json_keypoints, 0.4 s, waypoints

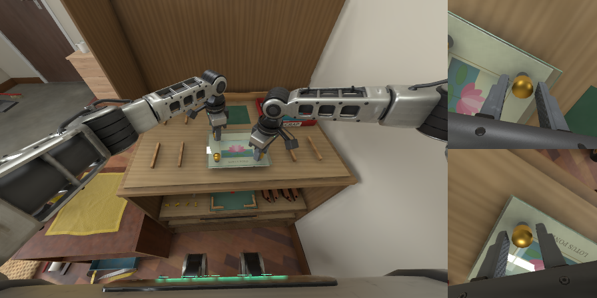R 437 -139 848, 0 0 -100, -71 70 0, 36. L 539 20 848, 0 0 -100, 96 29 0, 36. Base. Camera 116 -2 1273, 63 -1 -78, -2 -100 0
{"right": {"points": [436.6, -138.4, 968.2, 456.7, -158.7, 848.4, 416.9, -119.1, 848.1]}, "left": {"points": [539.4, 20.0, 968.3, 566.1, 28.2, 848.2, 512.5, 11.8, 848.3]}, "base": [0.0, 0.0, 0.000]}

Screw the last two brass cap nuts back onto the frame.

{"right": {"points": [437.0, -138.1, 968.4, 439.8, -148.3, 848.4, 434.1, -129.0, 848.3]}, "left": {"points": [539.4, 19.9, 968.3, 549.1, 18.0, 848.3, 529.5, 22.0, 848.3]}}
